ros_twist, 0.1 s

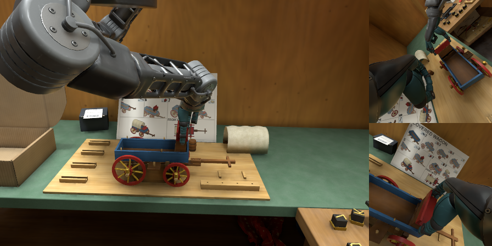R 209 -60 984, -10 5 -99, -18 98 7, 80, tips 15 1 125, 24 97 127, 6 95 125, -10 43 56. L -13 -28 1073, -4 17 -98, -98 -22 1, 0, tips 16 -40 106, 20 -51 107, 7 -44 68, -10 -41 60. Base. Camera 372 -778 1308, -20 91 -37, 97 23 3

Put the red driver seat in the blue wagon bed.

right_twist: {linear: {x: 0.000, y: 0.009, z: -0.009}, angular: {x: -0.16, y: -0.04, z: 0.01}}
right_gripper: {position: 0.065}
right_thumb: {thumb_x: 0.000, thumb_y: 0.000, thumb_z: 0.000}
right_index: {index_x: 0.000, index_y: 0.000, index_z: 0.000}
right_middle: {middle_x: 0.000, middle_y: 0.000, middle_z: 0.000}
right_ring: {ring_x: 0.000, ring_y: 0.000, ring_z: 0.000}
left_twist: {linear: {x: 0.000, y: 0.000, z: 0.000}, angular: {x: 0.00, y: 0.00, z: 0.00}}
left_gripper: {position: 0.000}
left_thumb: {thumb_x: 0.000, thumb_y: 0.000, thumb_z: 0.000}
left_index: {index_x: 0.000, index_y: 0.000, index_z: 0.000}
left_middle: {middle_x: 0.000, middle_y: 0.000, middle_z: 0.000}
left_ring: {ring_x: 0.000, ring_y: 0.000, ring_z: 0.000}
cmd_vel: {linear: {x: 0.000, y: 0.000}, angular: {z: 0.00}}
